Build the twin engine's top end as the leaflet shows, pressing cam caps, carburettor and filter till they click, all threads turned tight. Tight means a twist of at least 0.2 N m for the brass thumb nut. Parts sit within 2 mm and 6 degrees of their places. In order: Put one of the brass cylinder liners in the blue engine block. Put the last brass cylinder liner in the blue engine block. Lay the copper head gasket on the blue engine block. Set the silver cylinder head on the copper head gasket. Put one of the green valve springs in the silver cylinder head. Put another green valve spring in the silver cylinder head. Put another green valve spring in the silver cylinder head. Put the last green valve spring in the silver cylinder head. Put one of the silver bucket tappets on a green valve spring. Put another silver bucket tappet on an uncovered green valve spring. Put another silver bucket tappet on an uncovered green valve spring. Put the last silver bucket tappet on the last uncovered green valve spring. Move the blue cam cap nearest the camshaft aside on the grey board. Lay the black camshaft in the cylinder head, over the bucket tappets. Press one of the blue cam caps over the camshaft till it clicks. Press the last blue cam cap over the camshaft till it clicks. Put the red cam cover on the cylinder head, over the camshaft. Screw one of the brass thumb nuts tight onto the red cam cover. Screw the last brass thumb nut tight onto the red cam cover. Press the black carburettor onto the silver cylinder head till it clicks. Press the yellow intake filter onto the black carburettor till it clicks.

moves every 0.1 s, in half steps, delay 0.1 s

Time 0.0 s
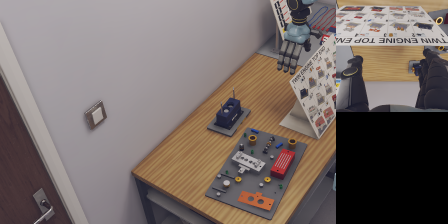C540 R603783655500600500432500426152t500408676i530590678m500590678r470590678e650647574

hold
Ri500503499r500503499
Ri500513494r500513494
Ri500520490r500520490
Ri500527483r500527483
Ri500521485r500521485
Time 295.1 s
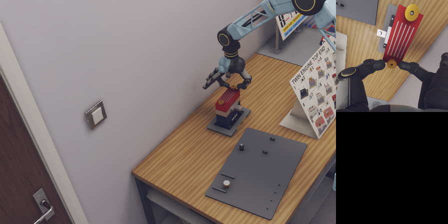C540 R531812652500600500403500525032t500471658i530624657m500527660r470624657e597674586

R500500500500440500500
R500500500500476500500
hold
hold
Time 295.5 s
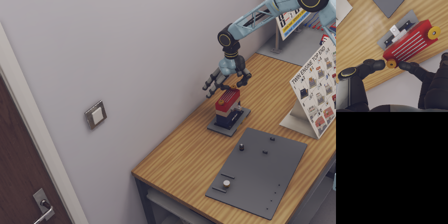C540 R531813652500600500402500479032t500471658i530624657m500527660r470624657e601675590

hold
Rt500503500m500497500
R500502500t500505500m500495500
R500504500
Rt500503500m500495500
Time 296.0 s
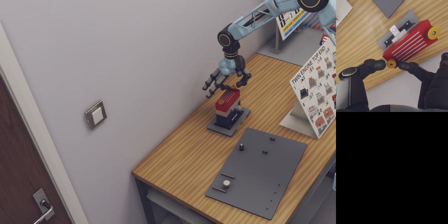C540 R531813652500600500402500480027t500473658i530624657m500524660r470624657e601675590

Rt500498500m500495500
R500500500500506500500t500498500m500499500
R500502500500540500500t500500499i500499501m500498498r500499502
R502502499500576500500t500504498i500493506m500494496r500496504
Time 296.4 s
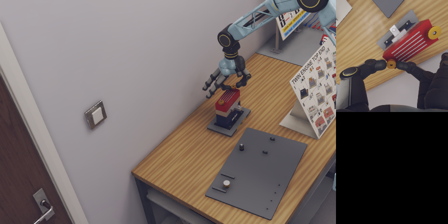C540 R531813652500600500402500481022t500474658i530624657m500520660r470624657e601675590

R501500497500598500500t500507497m500490495r500493506
R502498499500602500500i500492506r500493506
R501498502500600500500t500506498i500492506m500490496r500492506
R501498502500600500500i500492506m500489496r500492506
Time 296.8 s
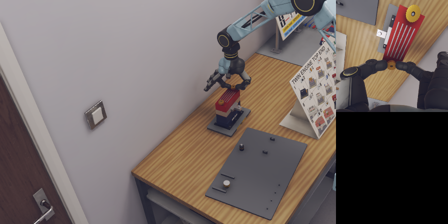C540 R531813652500600500408500540018t500477656i530617663m500519659r470619662e595675585

R503498501500600500500i500492505r500492506
R504500500501602502500t500505498i500492505r500492505
R504500500503602501500i500492505r500492505
R504500500502602499500i500492505r500493504
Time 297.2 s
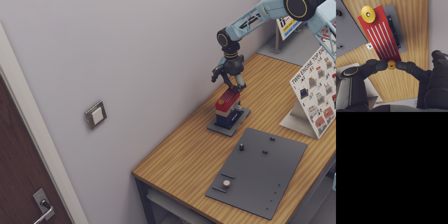C540 R531813652500600500456500590018t500478657i530607670m500519659r470609669e588674579

R503500498500600500500i500492504m500488494r500493504
R505500497500600500500i500495502
R505500497500602500500i500497501r500496502
R504500495500602500500i500497501r500497501
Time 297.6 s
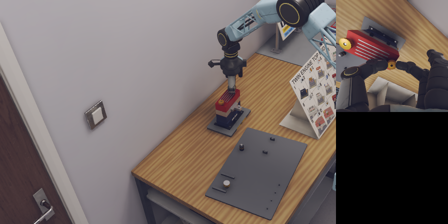C540 R531813653500600500526500597018t500478657i530598675m500519660r470601674e581676573

R504500495500600500500
R503500494502600499500r500497501
R502500495502600499500
R502500495502602499500
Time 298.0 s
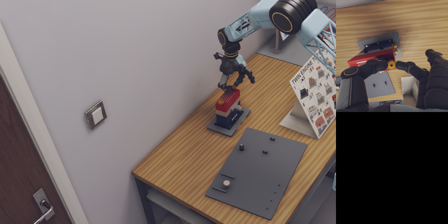C540 R531813653500600500582500557017t500478657i530595676m500519660r470597675e574678567

R502500495500602500500
R499500494500600500500
R499500494500600500500
R499500494502600499500
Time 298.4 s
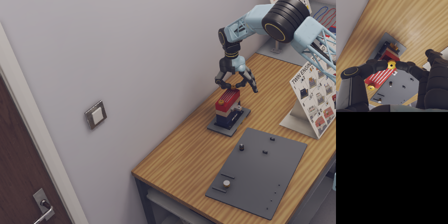C540 R532813653500600500599500489017t500478657i530595676m500518660r470596676e567681562

R497500495502602499500
R497500495500594500500
R495500496500562500500
hold
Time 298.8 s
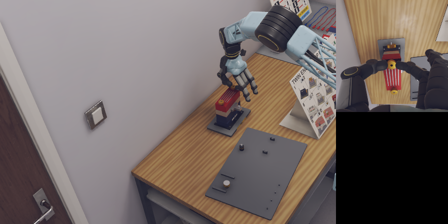C540 R532813652500600500569500428017t500478657i530595676m500518660r470596676e561686556

hold
hold
R496498497t500502499m500494497
Rt500499500m500499500
R496496497m500501500
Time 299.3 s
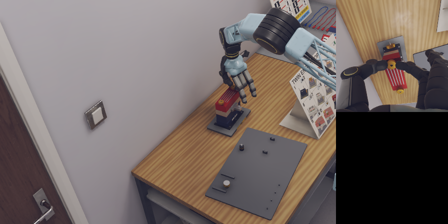C540 R532813652500600500560500420018t500477657i530595676m500519660r470596676e560686555

R496496497500492500500
R496498497499460498500t500499500m500500499
R499500498499424498500t500498500m500501499
R500500500500402500500t500495500i500502499m500505500r500502499
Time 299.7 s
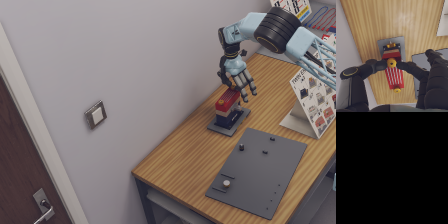C540 R531813652501600500573500432021t500476657i530595676m500520660r470596676e560685556

R501500502498398501500i500514492m500507500r500515492
R500500500498398501500t500497501i500517491r500517491
R500500500500398500500i500516490m500502500r500516490
R502498499500398500500i500514491r500514490e531482522
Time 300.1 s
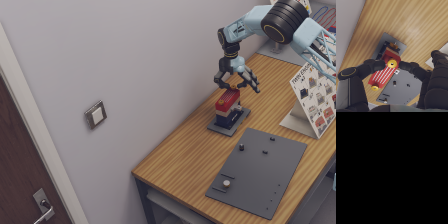C540 R531813652500600500600500496031t500472657i530609668m500527660r470611668e567681561

R502498499500400500500i500512491r500511491
R500500500498400501500i500509493r500508493
R500500500498400501500
R500500500498400501500i500503497r500505496
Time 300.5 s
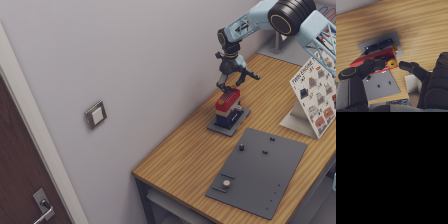C540 R531813652500600500578500562031t500472658i530622659m500527660r470620661e573678566

R499500498500400500500
R500498500500400500500
R500498500500398500500i500503497r500501499
R500500500498400501500i500504496
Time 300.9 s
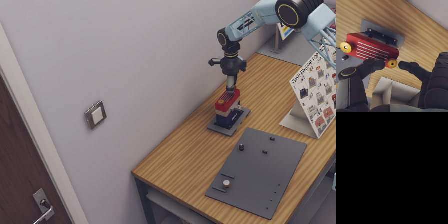C540 R531812652500600501519499598031t500472658i530621660m500527660r470625657e580675572

R500502500498400501500
R501500502500400500500
R500500500500400500500i500505496
R500500500500400500500
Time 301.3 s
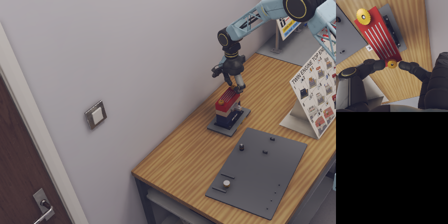C540 R531813652500600501450499587031t500472658i530622660m500527660r470625657e588674578

R500500500500400500500i500502498
R500498500498400501500
R500498500497400499500
R500500500499398498500
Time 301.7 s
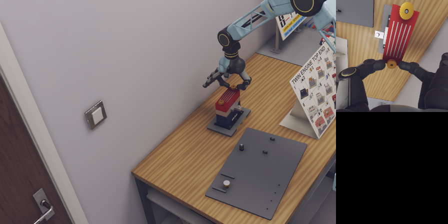C540 R531812652499600500406500533031t500472658i530625657m500527660r470625657e595674584

R500502500500406500500
R501500497500440500500
R503500501500476500500
hold
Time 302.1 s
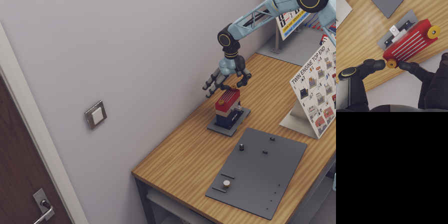C540 R532812652500600500402500480031t500472658i530625657m500527660r470625657e600675589

hold
hold
Rt500503500m500497500
R499502498t500505500m500495500
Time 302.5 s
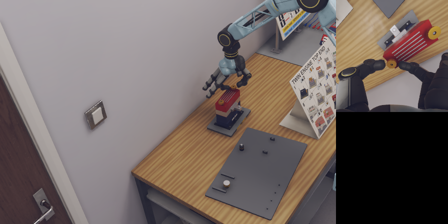C540 R532813652500600500402500480031t500472658i530625657m500526660r470625657e601675590

R500504500
R500504500t500504500m500495500
Rt500498500m500495500
R500502500500506500500t500498500m500499500
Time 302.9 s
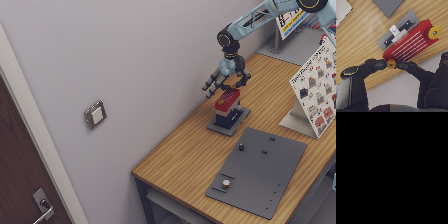C540 R532813652500600500402500480021t500476658i530625657m500521660r470625657e600675590

R500502500500538500500t500501499i500498502m500497498r500498502
R500500500500576500500t500505498i500493506m500493496r500494505
R500498500500598500500t500507497i500493506m500490495r500493506
R502498499500602500500i500492506r500492506
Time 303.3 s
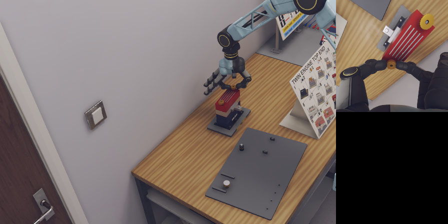C540 R531813652500600500401500514019t500476657i530621660m500519659r470621660e598675588

R502498499500602500500t500507497i500492506m500489495r500492506
R502498499500600500500i500492506r500492506
R502498499502600499500i500492505r500492505
R502500499502600499500i500492505r500492505
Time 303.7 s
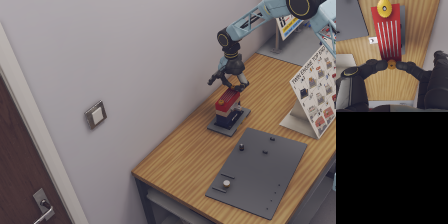C540 R531813652500600499434500575018t500478657i530611668m500519659r470612667e591675582

R502500499502602499500i500492505r500492505
R502498499501602502500i500492505r500492505
R503498498501600502500
R503498498502600499500
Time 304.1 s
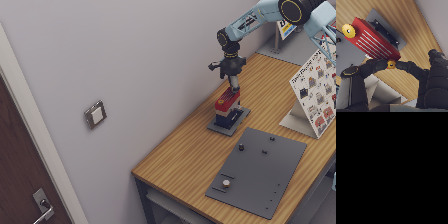C540 R531813652499600500500500600018t500478657i530601674m500519659r470602674e584675576

R503500496502600499500
R501500497502602499500
R503498496500602500500
R501498497500600500500
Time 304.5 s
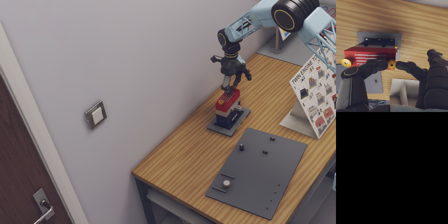C540 R531813653500600500565500576018t500478657i530600675m500519659r470600675e577677570

R501500497500600500500
R501498497502600499500
R501498497502602499500
R500498496502600499500
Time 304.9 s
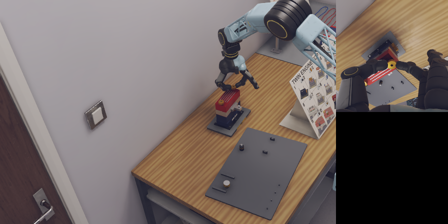C540 R532813653500600500599500516018t500478657i530599675m500519660r470600675e570680564

R501500497500600500500
R499498498500600500500
R498498497502602499500
R498498497502594499500
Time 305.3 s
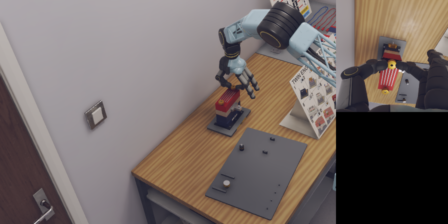C540 R532813652500600500585500448018t500478657i530599675m500519660r470600675e563684559

R499498498502562499500
hold
hold
hold
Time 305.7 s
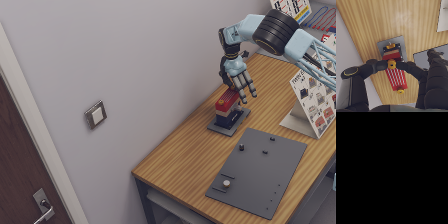C540 R532813652500600500560500420018t500478657i530599675m500519660r470600675e559687555

Rt500503499m500494497
R499496498t500501500m500499500
Rt500499500m500501500
R499496498498492501500
R500498500498460501500t500499499m500501499
R501498502500424500500t500498500
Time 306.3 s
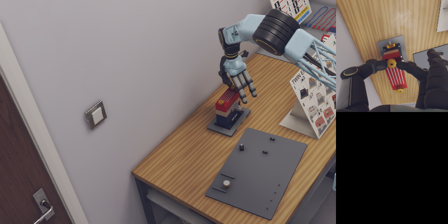C540 R531813652500600500562500422021t500476658i530599675m500521660r470600675e559687555

R500500500500402500500t500495500i500502499m500505500r500502499
R500500500500398500500i500513492m500506500r500513492
R500500500500398500500i500519488r500518488
R502500499500400500500i500517488m500502500r500517488
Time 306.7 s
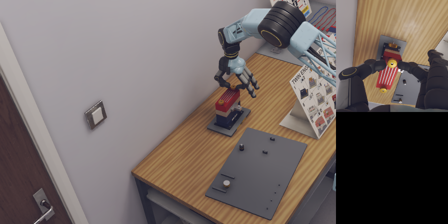C540 R531813652500600500595500470028t500473657i530603673m500525660r470603673e565682560

R500498500500400500500i500511491r500512491
R500498500498400501500i500508494r500508493
R500500500498398501500t500500501
R500500500500398500500i500503497r500502498
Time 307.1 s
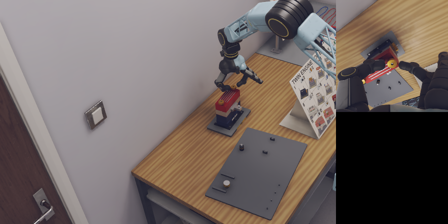C540 R531813652500600501592500540032t500471657i530621660m500527660r470622659e572678565

R499500498500400500500i500502498r500503497
R500500500500400500500r500503497
R503498501498400501500r500505496
R502498499498400501500e531492526
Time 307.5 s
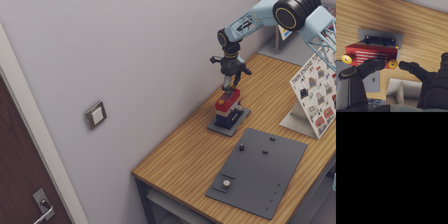C540 R531813652500600501544499590032t500471658i530624657m500527660r470619662e579676571

R500500500500400500500
R499502498500400500500r500504496
R500500500500400500500
R501498502499400498500
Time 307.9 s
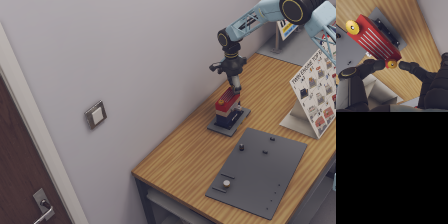C540 R531813652500600501475499597032t500472658i530624657m500527660r470623659e585674576

R500498500499400498500r500504496
R499500498498400501500
R500500500498400501500
R501500502498398501500
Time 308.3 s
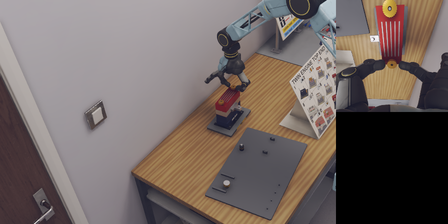C540 R531813652500600500418500557032t500472658i530624657m500527660r470622660e592674582

R500500500500398500500
R500500500500406500500
R500500500500440500500
hold
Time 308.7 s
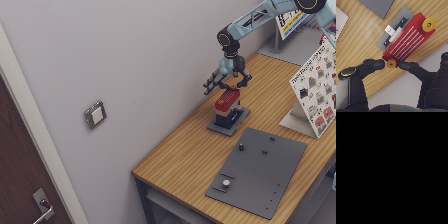C540 R531813652500600500400500490032t500472658i530624657m500527660r470622660e599675588

hold
hold
R502500499500500500500t500502500m500499500r500503497
R502502499t500505500m500495500
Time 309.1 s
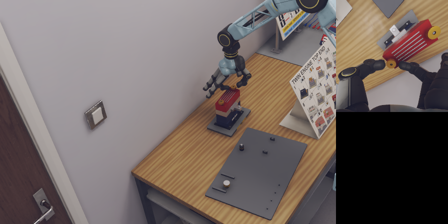C540 R531813652500600500402500480032t500472658i530624657m500527660r470622660e600675589

R502504499
R500504500t500504500m500495500
Rt500503500m500495500
R500500500500506500500t500498500m500495500
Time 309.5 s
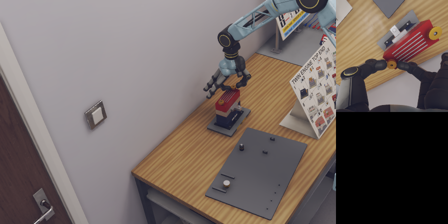C540 R532813652500600500402500480023t500476658i530624657m500522660r470621660e600675589

R500500500500540500500t500499499i500500501m500499499r500503497
R500500500500576500500t500503498i500496504m500495497r500500499
R500500500500598500500t500506497i500493506m500491495r500496503
R500500500500602500500i500493506m500490495r500494505
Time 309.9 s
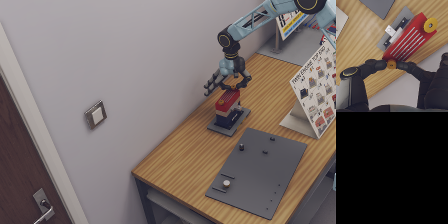C540 R531814652500600500400500506021t500475658i530624658m500520659r470620661e597675587

R501500502500602500500t500507497i500492506m500489495r500495504
R503498501500600500500t500506498i500492506r500496503
R502498499502600499500i500492506r500496502
R502498499502600499500i500492505r500497502
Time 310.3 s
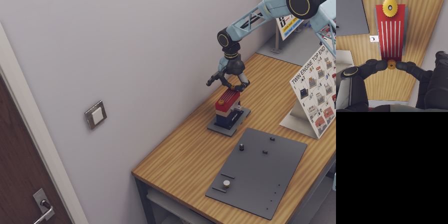C540 R531814652500600499428500569018t500477657i530614666m500519659r470612668e591675582

R502500499502600499500i500492505r500498501
R502500499501602502500i500493504r500495503
R502500499501602502500i500493504r500496503
R503500498500600500500i500494503r500496502
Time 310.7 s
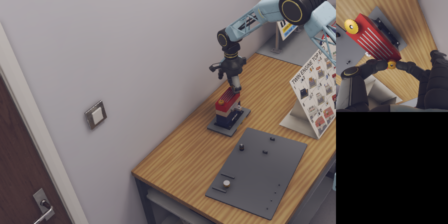C540 R531814652500600500491500600018t500478657i530605672m500519659r470607671e583675575

R503500496500600500500
R503498496502600499500i500496502r500502499
R503498496502602499500
R501500497500600500500i500497501
